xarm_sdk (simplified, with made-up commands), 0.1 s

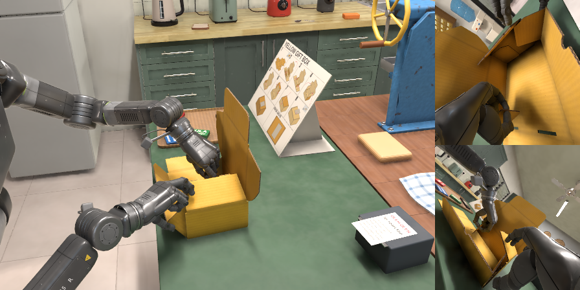R 418 -41 91, 61 28 -74, 58 49 65, 76, tips 15 1 125, 24 92 125, 6 93 125, -10 40 66, -21 39 60. L 529 142 34, 26 13 -96, -49 87 -2, 0, tips 16 -38 105, 19 -53 106, 7 -46 62, -10 -43 56, -22 -42 51. Base. Camera 331 -809 688, 20 85 -49, 97 -25 -3
right.set_servo_cartesian([418.5, -41.3, 90.8, 138.7, 7.6, 123.5])
right.set_gripper_position(675)
right.move_thumb(15.2, 1.4, 124.7)
right.move_index(24.2, 92.4, 125.5)
right.move_middle(6.2, 92.9, 125.3)
right.move_ring(-9.7, 40.4, 66.0)
right.move_little(-21.1, 38.8, 59.7)
left.set_servo_cartesian([528.8, 141.9, 34.4, -178.9, 16.8, -150.4])
left.set_gripper_position(0)
left.move_thumb(16.5, -38.3, 105.2)
left.move_index(19.2, -52.8, 106.2)
left.move_middle(6.6, -45.5, 61.8)
left.move_ring(-10.0, -42.7, 55.5)
left.move_little(-22.0, -41.9, 50.6)
base.move(0.0, 0.0, 0.0)

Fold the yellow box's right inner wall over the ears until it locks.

right.set_servo_cartesian([405.3, -37.4, 87.7, 137.3, 7.6, 117.6])
right.set_gripper_position(677)
right.move_thumb(15.1, 1.4, 124.7)
right.move_index(23.5, 92.3, 125.5)
right.move_ring(-9.8, 40.5, 66.0)
right.move_little(-20.8, 38.7, 59.8)
left.set_servo_cartesian([525.9, 143.7, 19.0, -179.8, 16.0, -150.7])
left.set_gripper_position(5)
left.move_thumb(21.3, -61.7, 88.9)
left.move_index(24.4, -33.0, 91.6)
left.move_middle(6.6, -44.8, 62.9)
left.move_ring(-10.1, -42.5, 55.6)
left.move_little(-21.5, -41.5, 51.0)
base.move(-0.2, -0.1, 0.0)
